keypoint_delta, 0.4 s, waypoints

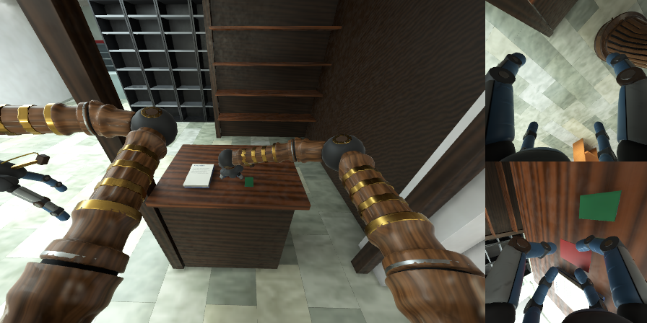R -58 600 757, 1 74 68, -72 48 -50, 62, tips 0 -39 177, 42 -3 178, -3 43 178, -38 0 177. L -625 398 289, 0 100 0, 100 0 -2, 195, tips 0 110 179, 110 0 179, 0 -110 179, -110 0 179. Camera 695, 0 58 81, 100 0 0

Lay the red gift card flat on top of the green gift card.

R578523492494515485513499498t500500500i496503499m503496498r500500500 L500500500499501499499500499
